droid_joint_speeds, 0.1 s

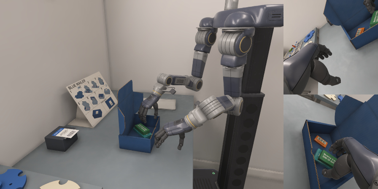R joints -31 17 -11 86 0 -65 6, 439 98 904, 1 1 -100, 80 60 1, 58, tips 15 10 125, 21 84 126, 4 84 126, -13 84 122, -28 86 109. L joints 27 -7 26 110 44 -79 -59, 358 371 928, 17 -3 -98, -97 14 -18, 72, tips 15 -3 125, 21 -90 126, 4 -91 125, -13 -92 121, -27 -93 108. Torso joints 697. Base. Camera 432 1014 1388, 5 -94 -35, -100 -4 -3

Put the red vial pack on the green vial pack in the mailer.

[0.28, -0.55, 0.12, 0.71, 0.14, -0.16, -0.42, 0.37, 0.000, 0.000, 0.000, 0.000, 0.000, 0.000, 0.000, 0.000, 0.000, 0.000, 0.000, 0.000, 0.000, 0.000, 0.000, 0.00, 0.01, 0.00, -0.01, 0.00, 0.00, 0.00, 0.25, 0.000, 0.000, 0.000, 0.000, 0.000, 0.000, 0.000, 0.000, 0.000, 0.000, 0.000, 0.000, 0.000, 0.000, 0.000, 0.000, 0.000, 0.000, 0.00]
